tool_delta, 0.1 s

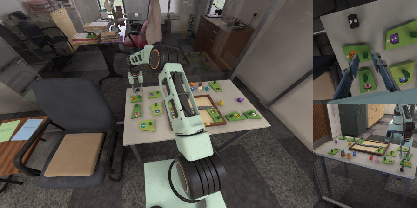R -145 621 632, 0 100 1, 99 0 17, 38. Base. Camera 1412, 0 77 64, 100 0 0

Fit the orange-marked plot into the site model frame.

R498499519500500500500 B500500500
